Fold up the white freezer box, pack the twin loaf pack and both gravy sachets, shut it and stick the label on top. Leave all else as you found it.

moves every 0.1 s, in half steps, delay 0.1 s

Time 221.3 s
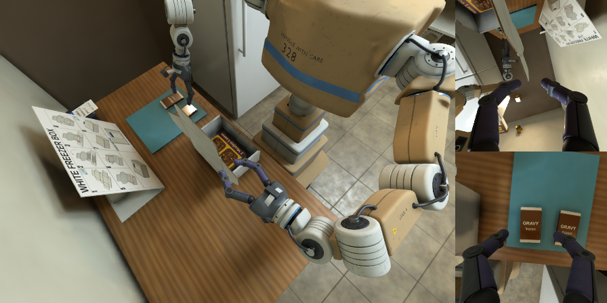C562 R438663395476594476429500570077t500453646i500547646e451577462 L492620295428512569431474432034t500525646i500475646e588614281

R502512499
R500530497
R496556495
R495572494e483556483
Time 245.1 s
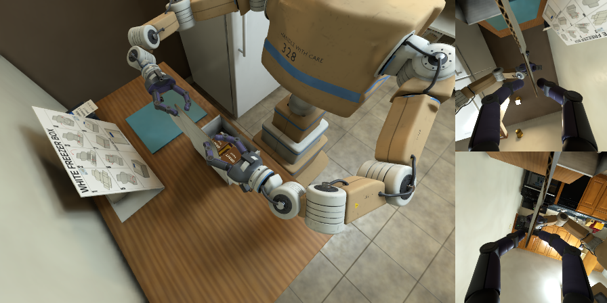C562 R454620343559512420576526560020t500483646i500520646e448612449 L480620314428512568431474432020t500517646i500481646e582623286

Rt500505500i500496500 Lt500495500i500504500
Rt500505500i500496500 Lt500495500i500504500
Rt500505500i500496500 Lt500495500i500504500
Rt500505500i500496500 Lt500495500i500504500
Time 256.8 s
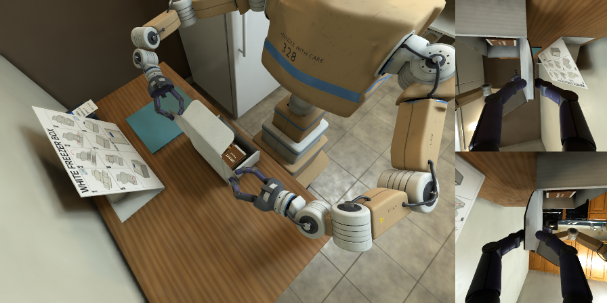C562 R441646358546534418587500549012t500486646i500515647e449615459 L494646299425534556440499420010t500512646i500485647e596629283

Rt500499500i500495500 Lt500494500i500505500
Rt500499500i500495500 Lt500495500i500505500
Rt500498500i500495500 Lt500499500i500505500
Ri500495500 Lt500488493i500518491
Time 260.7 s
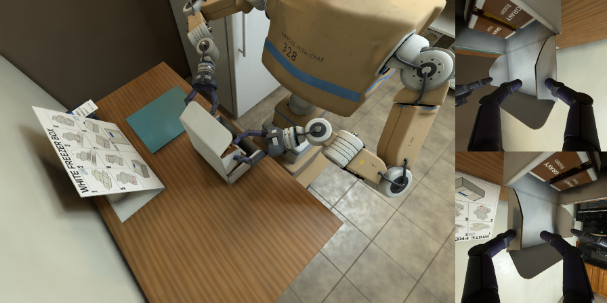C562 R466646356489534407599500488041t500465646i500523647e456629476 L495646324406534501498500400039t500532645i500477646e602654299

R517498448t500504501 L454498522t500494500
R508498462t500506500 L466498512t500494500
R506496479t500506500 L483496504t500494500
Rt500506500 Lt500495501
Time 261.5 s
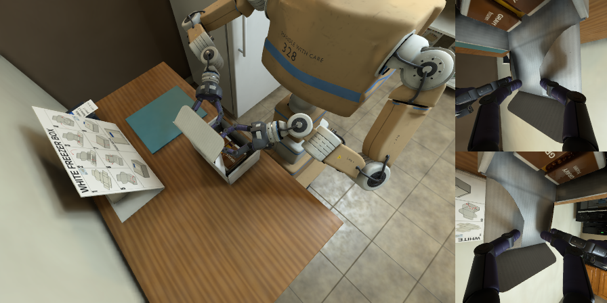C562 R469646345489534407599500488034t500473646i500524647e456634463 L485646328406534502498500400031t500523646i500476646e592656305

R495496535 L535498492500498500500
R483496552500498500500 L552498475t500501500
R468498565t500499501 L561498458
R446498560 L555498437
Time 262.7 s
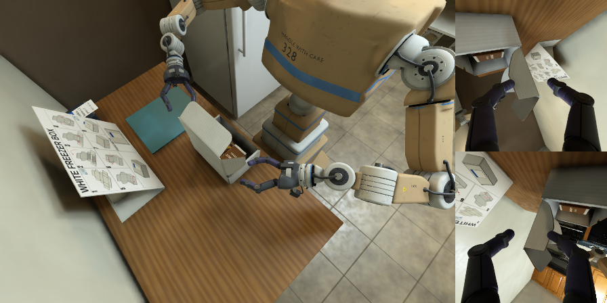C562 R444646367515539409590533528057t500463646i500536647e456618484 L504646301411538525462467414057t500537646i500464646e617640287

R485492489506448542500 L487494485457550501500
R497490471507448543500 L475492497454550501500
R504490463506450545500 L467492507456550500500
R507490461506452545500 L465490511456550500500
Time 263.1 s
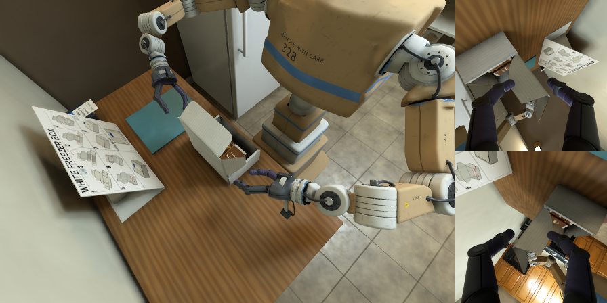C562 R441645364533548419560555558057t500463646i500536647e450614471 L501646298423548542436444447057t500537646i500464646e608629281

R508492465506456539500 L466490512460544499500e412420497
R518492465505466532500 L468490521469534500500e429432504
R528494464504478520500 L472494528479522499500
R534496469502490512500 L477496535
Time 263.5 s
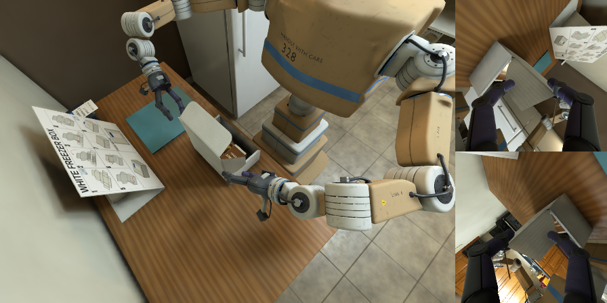C562 R443645357541560431527564572057t500463646i500536647e447604453 L494645301436559549426436481057t500537646i500464646e591615280

R531496477501496504500 L481498534
R521496488 L489496522498500501500
L498496510
hold
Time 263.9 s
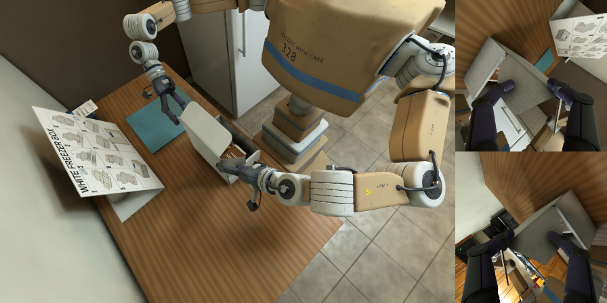C562 R448645353541561433523565573057t500463646i500536647e447604449 L490645306438561549425435486057t500537646i500464646e586613282

hold
R510498500497500503500 L504498507500500503500
R519500498493498504500 L504500517497500505500
R532500497488496507500 L503500532495502512500
R540498498485496510500e500520528 L503500542491504518500
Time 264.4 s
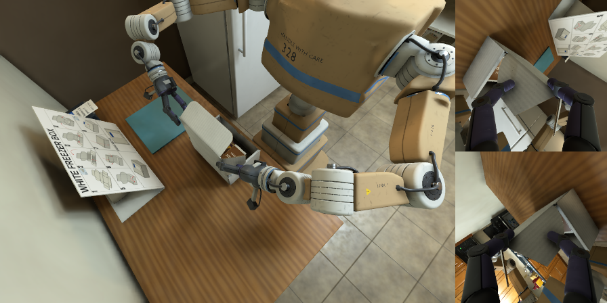C562 R449645352541560432522566572057t500463646i500536647e447605450 L490645308437561548426434486057t500537646i500464646e586614281

R541500500480494514500e502522534 L507502543489506522500
R538504505479492515500 L512502537488508523500
R530506509480490516500 L513504528487510521500
R525506508481490515500 L512506521488510520500
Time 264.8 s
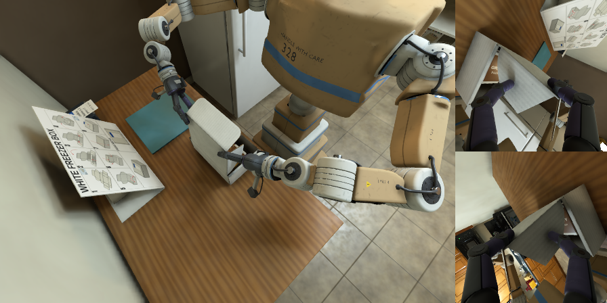C562 R457645352539555426512576564058t500463646i500537647e448609457 L491645315431555546436424494058t500537646i500462646e591621281

R518502506486492511500t500501500 L510504515491508515500i500502501
R512502505492496506500 L508502509495504509500
R507500502497498503500 L505500506497502505500
Rt500501499 Li500502500
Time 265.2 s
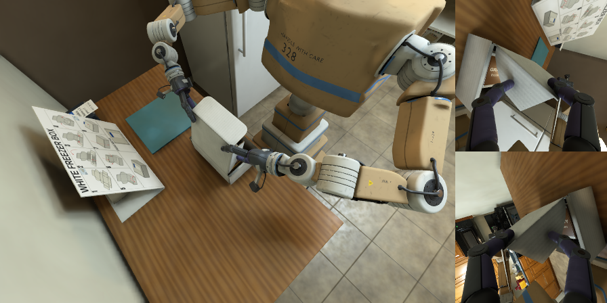C562 R460647354538551423502583556058t500463646i500537647e448612462 L492646318427551546444417503058t500537646i500463647e595625281

hold
Ri500498499 Lt500500499
R504498502498500501500
R505498503497498503500 L505500503497502503500i500502499
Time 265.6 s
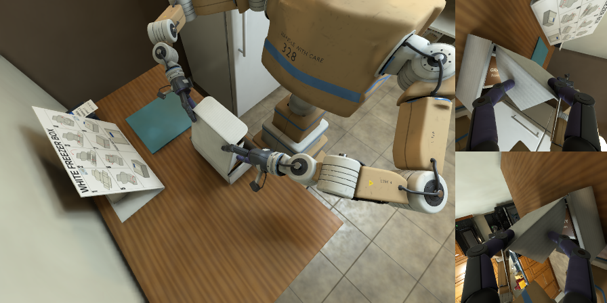C562 R460647353539551423502583556057t500463646i500537646e448612462 L492647318427551546445417504058t500537646i500463647e596625282

R508502506492496506500 L508502506495506507500
R515506511487490513500t500501500i500499500 L515506511489510515500
R520510518483486517500 L520510518485514520500
R524516519479482522500i500499501 L522516518481516524500t500499501i500501500
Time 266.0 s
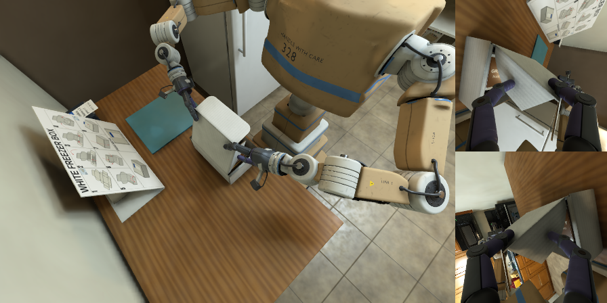C562 R462648355539549422494586551057t500463646i500536646e449613464 L494648320426549547450414511057t500538645i500464646e598626282

R524520519478482523500t500501501 L524520519479518525500
R521520516481482524500 L521520516478518523500
R520520515482482522500 L518518516481518521500
R515514511486486517500 L515514511484514515500
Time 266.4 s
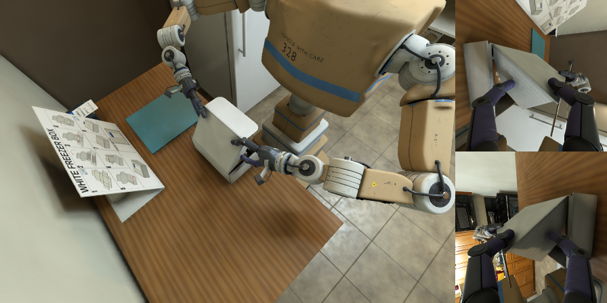C562 R466652359542544420474590536057t500463646i500536647e450616469 L498652324425544549467410529057t500538646i500464646e604630282

R509508508490492510500 L510508510490510510500t500498500
R507502505
R504500502498498501500 L503500503i500501500
Li500501500
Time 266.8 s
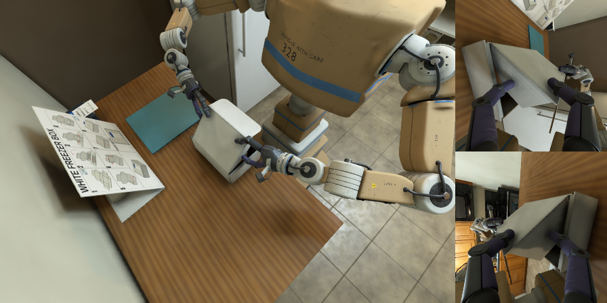C562 R467654360543542420467590529057t500463647i500536647e451617471 L499654325425542551474410536057t500537646i500463646e606632283

Rt500501499
R503496500t500499499i500502500
R504494502506502498500t500498499
R504492505515506496500i500503500 Lt500499499
R502486509529510492500
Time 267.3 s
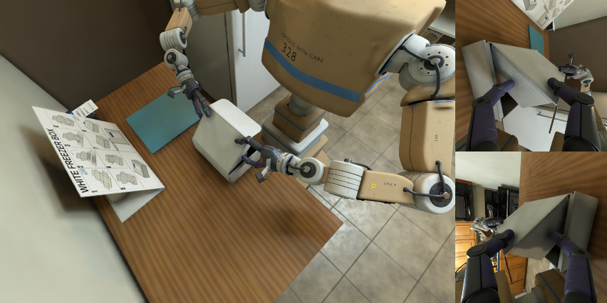C562 R467654360543543421467589531059t500462646i500537647e451617471 L499654325425542551474410536057t500537646i500464646e606632283

R499484511542516489500
R499480514551518487500 Lt500499500
R499480514553518485500
R499480514554518484500
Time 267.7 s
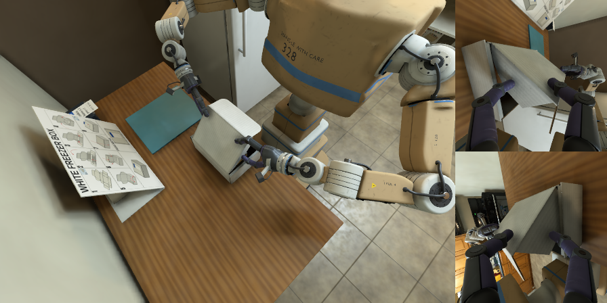C562 R467652362539559430478580556062t500461645i500539647e449611466 L499654325425542551474410536057t500537646i500464646e606632283

R500482513554518481500
R502482506552512475500e497440414
R506480501549508465500e505432408
R506480498546506462500e512424405 Li500500501
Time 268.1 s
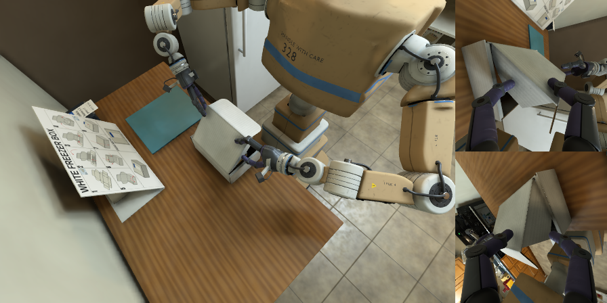C562 R466649365542576451496556583062t500461645i500539647e447601453 L499654325425542551474410536057t500537646i500464646e606632283

R507480496545506460500e523428396
R507482496544506462500e539434383
R506482495545508460500e554442368
R505482493544508462500e566460366 Li500501500
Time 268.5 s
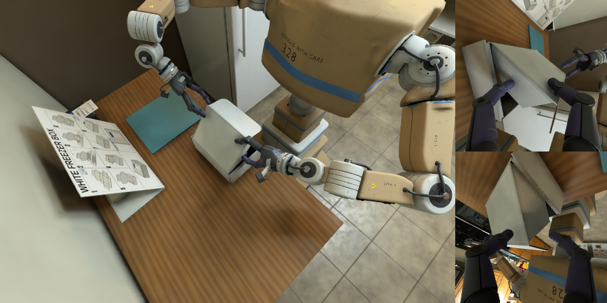C562 R468646365562574473511526596062t500461645i500539647e451587434 L499654325425542551474410536058t500537646i500463647e606632282

R503480495542508463500e560492387
R504480499542506463500e542526419
R508484504544506462500e521552449
R515490503537516467500e499546486 Li500501499
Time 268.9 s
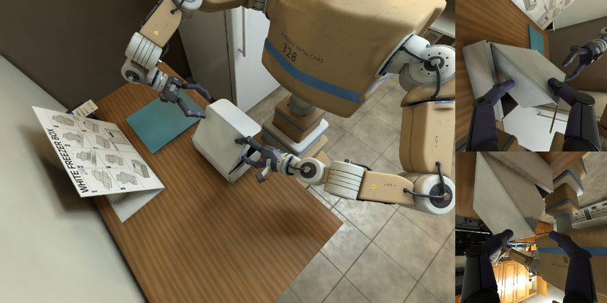C562 R468641363579561490519492598062t500461645i500539647e462583412 L499654325425542551474410536058t500537646i500463647e606632283

R520496499529530476500i500499500e481522521
R523498494517540486500t500504500i500493499e466502554 Lt500498500
R525498493509544498500t500500501i500499500e456502575
R528500493507544505500t500505500i500493499e448524594
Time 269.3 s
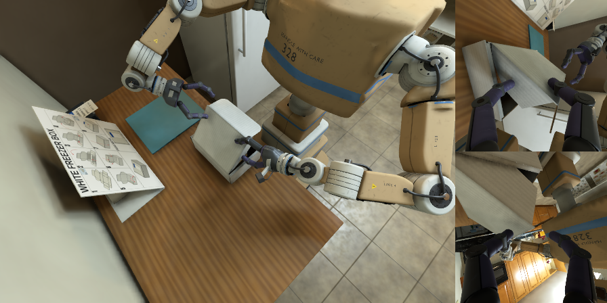C562 R472640362586549486532467589059t500461646i500538647e459587415 L499654325425542551474410536058t500537646i500463646e606632283

R529498494506542508500t500500501i500501500e448554604
R526496494506542508500e458568604
R532496482506536513500t500498500
R545498466508526519500
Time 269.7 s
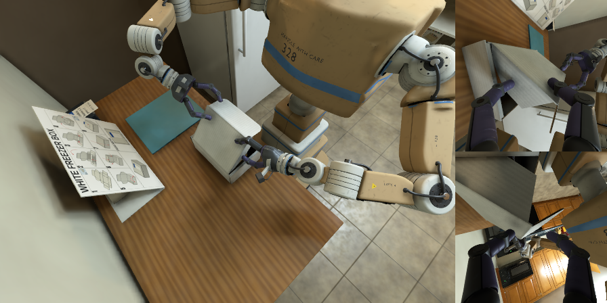C562 R477640359577553465558465573055t500463646i500535646e449595436 L499654325425542551474410536058t500537646i500463646e606632283

R557502453509512524500
R560504451510502525500
R552504460507496525500 Li500502501
R541508474502496522500
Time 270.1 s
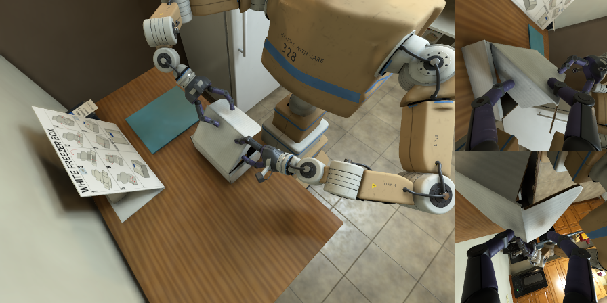C562 R486641350564567461571470564057t500462646i500536646e450597434 L499654325425542551474410536057t500537646i500463646e606632283

R531516493494498521500 L505498496496498495500
R526524510487500521500 L508498488494494489500
R522526518484500521500t500501500 L511498476488490482500
R521524516484500518500 L512502464484486474500t500501500
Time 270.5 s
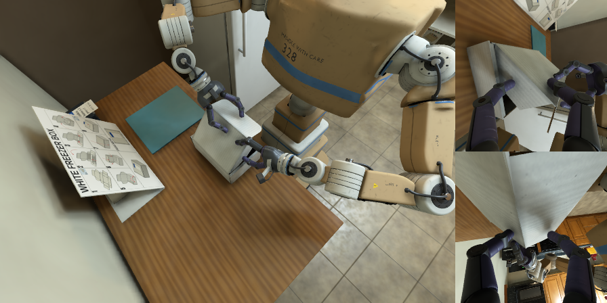C562 R493645348553575460573483566058t500462646i500536646e451597431 L500654323426546549471412537055t500536646i500464647e606631282

R515514511489500509500 L501510460483486473500i500499499
L484522461485488476500
R504500502500498500500t500502500 L468530461488490479500
L460534461489490480500i500499500
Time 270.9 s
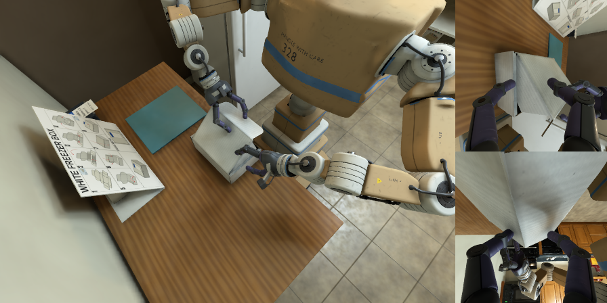C562 R495648350547575454574495567058t500461646i500536646e449600435 L500657315431562537453423542056t500537646i500464647e600624280

L457540460489490483500
Rt500502500 L460544463491492486500
L466550471492496491500
Rt500503500 L474554480496498495500
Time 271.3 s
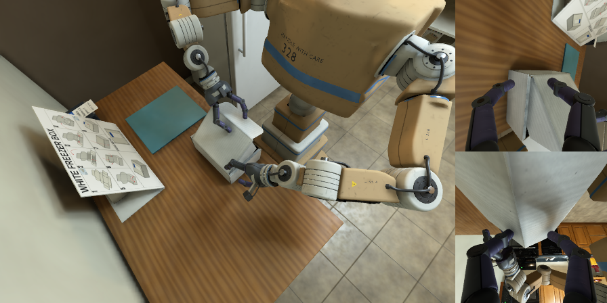C562 R495648349547576454574495567058t500462646i500536646e449600434 L492666307437572529441432544057t500537646i500464646e589621282

L485552491
L497540500
L504524502
hold
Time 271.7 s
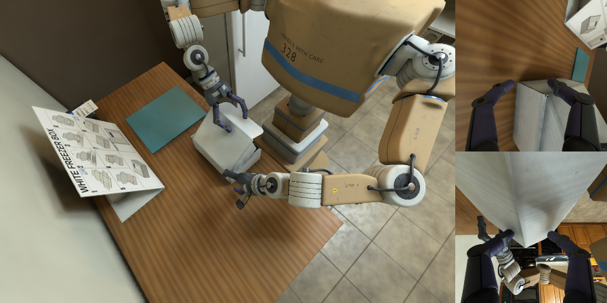C562 R495648349547576455574495567057t500462646i500536646e449600434 L488677304439574528439434544057t500537646i500463646e585624285

hold
hold
R503500503497500503500t500503500 L504496505
R503502503492500506500 L509498508
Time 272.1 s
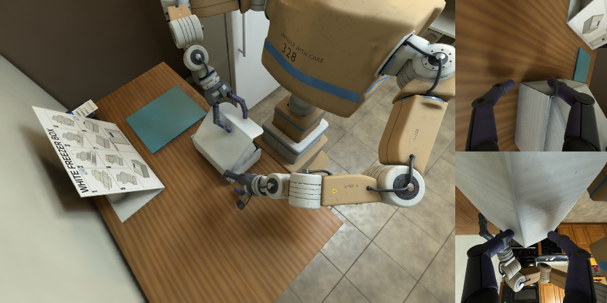C562 R495648349547576454574495567057t500462646i500536646e449600434 L488678304439574528440434544057t500537646i500463646e585625285

R504508502487500513500 L510498510
R503512500484500518500 L510496510
R496516495482500522500
R491518492481500521500
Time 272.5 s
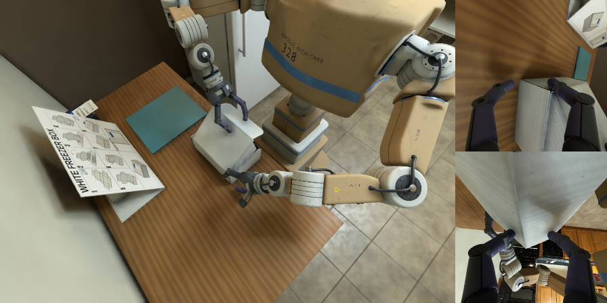C562 R495651349540575447573508567056t500465646i500537646e449601437 L490678305439574527440434544057t500537646i500463646e587626285

R487516490484500515500t500499500
R485512489
R483512486502502499500
R479514481506502495500t500498500
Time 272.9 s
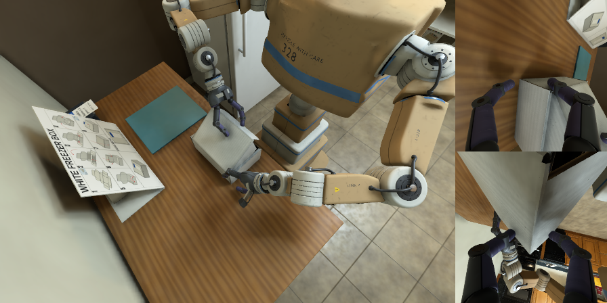C562 R492654347533574441572520566058t500464646i500539646e449604438 L490678305439574528439434544057t500537646i500463646e587626285

R482514484506500495500i500497500
R487516487i500496500
R499516498495500507500i500495500
R508518506487502513500i500494500
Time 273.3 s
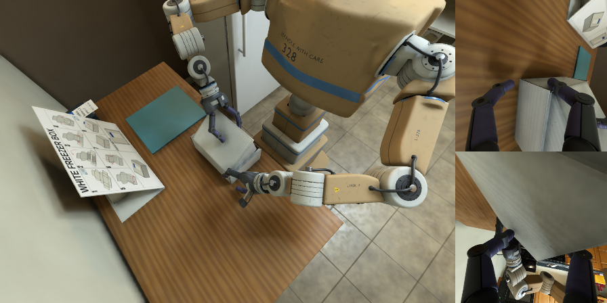C562 R489657343536575444573516567061t500463646i500540646e449605435 L490678305439574528439434544057t500537646i500463646e587626285

R514520514482502520500i500493500
R515520516481500521500t500506499i500493499
R514516514486500517500t500513498i500486498 Lt500501500
R510508510489500512500t500518496i500480496
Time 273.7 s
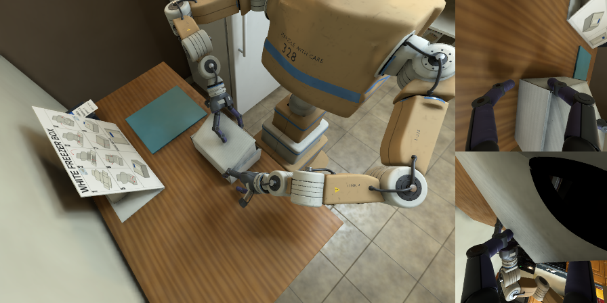C562 R491661345526572435570532564059t500461646i500537646e449610439 L490678305439574528439434544057t500537646i500463646e587626285

R508504506t500515497i500484497
Rt500511499i500490499
Rt500505500i500498500 Lt500499500
Rt500503500i500501500
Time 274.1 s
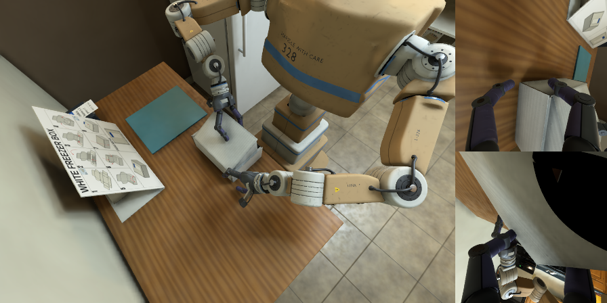C562 R491662346523570432569538562047t500467645i500531646e449612441 L490678306439574528440434544058t500538646i500463646e587626285

Rt500502500i500501500
Rt500501500i500501500
hold
Rt500501500i500499500
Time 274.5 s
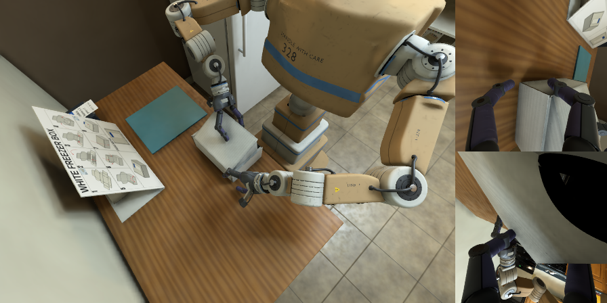C562 R492662346523570433569537562054t500465646i500536646e449612441 L490678306439574528440434544057t500537646i500463646e587626285

hold
Rt500501500i500498500
Ri500498500
R501498502502500499500 L502494499
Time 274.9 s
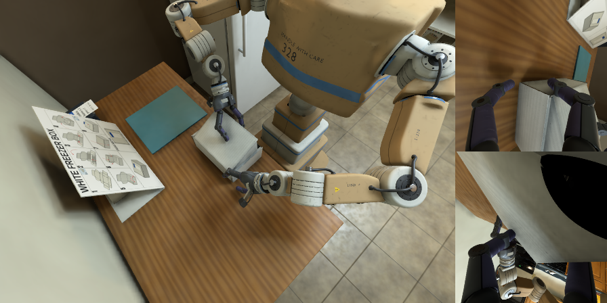C562 R492662346524570433569537563056t500465646i500538646e449612441 L490678306439574528440434544057t500537646i500463646e587626285

R505496503505500496500t500501500i500498500 L499484496
R509494508508500491500 L499470493
R514490514513500484500t500501500i500496500 L508450491
R519488520519500479500t500506499i500492499 L522434492504496499500t500492500i500508500
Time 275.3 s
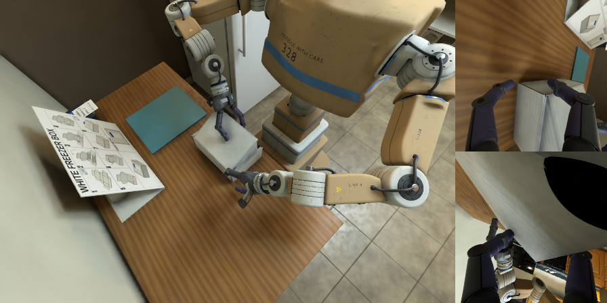C562 R492662347526572435570532564061t500462646i500540647e449611441 L489674304439574528440434544057t500537646i500463646e586624284

R523492522522500477500t500510499i500489499 L532430497514484491500t500488500i500512500
R524502519521500478500t500502500i500499500 L532440505526472484500t500488500i500512500
R518514516516500482500i500502501 L527456511535464479500t500488500i500512500
R513522513511498488500i500503501 L524472517541460477500t500489500i500512500
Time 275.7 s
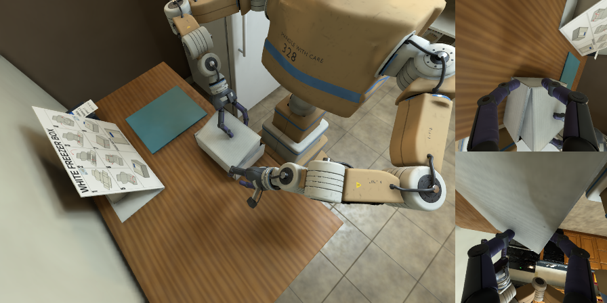C562 R497661351537575445574512567055t500463646i500535646e449609439 L495662304440575528430434527034t500525646i500475647e589619281

R510526510i500502500 L521480516542460476500t500494498i500508498e502486496
R509526508 L521478516542458476500t500498500i500502500e506476492
R508520506 L523478515541458477500t500494498i500509497e511474491
R505514506t500503499 L524478517542458476500t500482493i500524489e514476491
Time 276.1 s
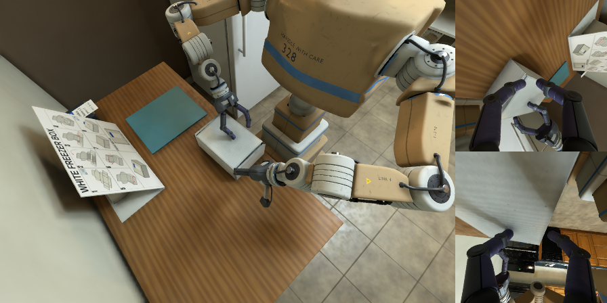C562 R498666353540575448573507568059t500461646i500537647e449612439 L499658307443575533418444486017t500517645i500483646e591616280

R503506503498502501500 L524478517542458476500t500501500i500500501
R501500502t500503499 L524478517542458476500t500505503i500494504
R498484504502500499500 L524478517542458476500e516490494
R495468507 L523480515541460477500e516490494
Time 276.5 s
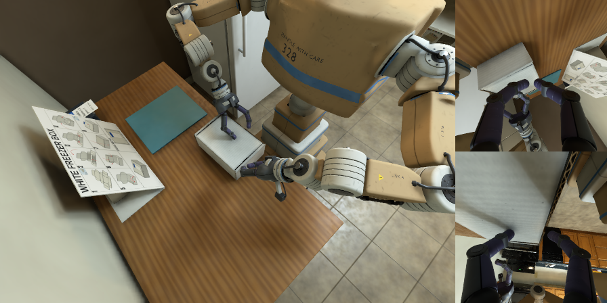C562 R499668353540575448574508567057t500463645i500537647e449613440 L504654310444574538421467448010t500514645i500488646e594613279

R487452513t500500501 L521480516539460478500i500499500
R481448521501500502500t500508501i500492500 L520484515535466479500
R466450531501500507500t500505500i500492499 L515486511527476486500
R453458541500500513500t500501500i500499500 L508490506516486492500
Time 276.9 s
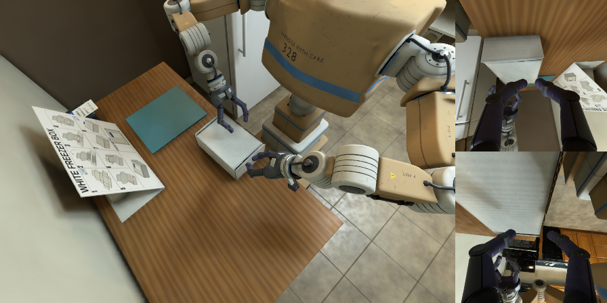C562 R495659356539576448574508567049t500468646i500534647e448608442 L507650313444571542435495424013t500515646i500486647e598613278

R438458554500500518500t500505500i500495500
R430454563499500521500t500505500e498454567 L503496503502498499500
R428454564499500521500
R438460556500500518500t500504499i500494499
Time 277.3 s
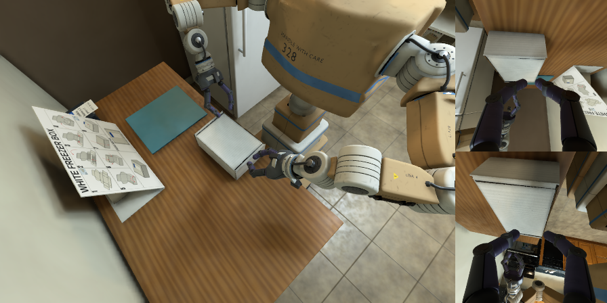C562 R482651367529580447572518567039t500473646i500528646e447600454 L508650313444571543439500421013t500515646i500486647e599613278

R454470538499500514500t500516495i500477493 L501498502
R472482523500500510500t500501500i500498500
R490492510t500496502i500504502
hold
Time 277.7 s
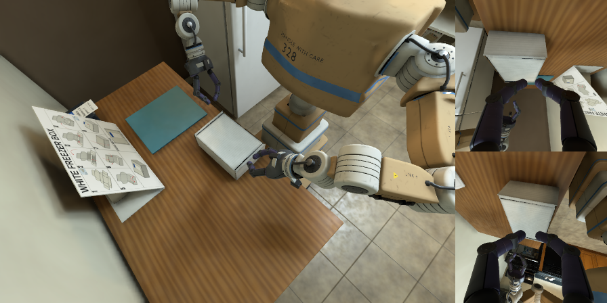C562 R473646374522582447571524566021t500480644i500517644e448595463 L508650313444571543439500421013t500515646i500486647e599613278

Rt500496501
Rt500499500
B500498501
B498492504
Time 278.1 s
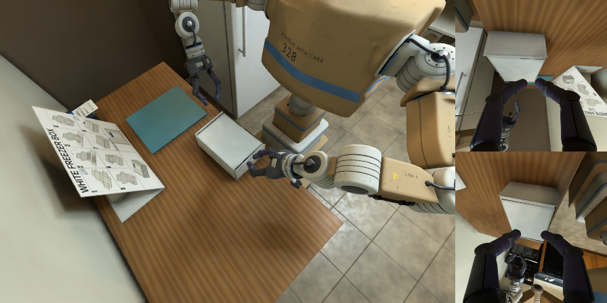C562 R473646374522582447571524566034t500474646i500525647e448595463 L508650313444571543439500421013t500515646i500486647e599613278

B496482509
B493471515
B491460521
B489451526
